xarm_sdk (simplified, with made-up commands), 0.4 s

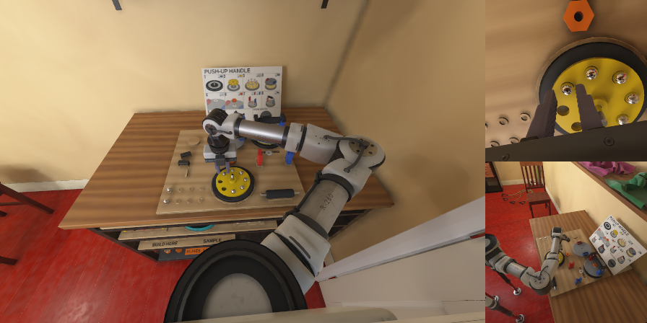R 654 43 66, 0 0 -100, -1 -100 0, 25. Base. Head -4 49. Camera 248 -6 571, 66 -5 -75, -7 -100 0
arm.set_servo_cartesian([653.5, 43.2, 65.9, -179.9, 0.0, -0.3])
arm.set_gripper_position(197)
base.move(0.0, 0.0, 0.0)
head.move(-4.1, 48.6)

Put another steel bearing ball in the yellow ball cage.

arm.set_servo_cartesian([634.8, 123.2, 77.5, -179.9, 0.1, -0.3])
arm.set_gripper_position(220)
base.move(0.1, 0.0, 0.0)
